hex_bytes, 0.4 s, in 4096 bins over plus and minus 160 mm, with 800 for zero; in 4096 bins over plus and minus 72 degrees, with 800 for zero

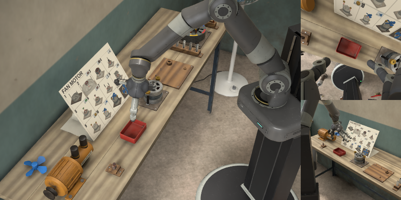R -74 1256 1316, -10 99 8, 13 -7 99, 101, tips 0 -69 176, 30 125 157, 0 56 178, -30 122 160. Base. Camera 1442, 0 68 73, 100 1 0

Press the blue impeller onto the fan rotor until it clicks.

8974226EF7BE8309B889280088A80280080080080074B800800800800800800800
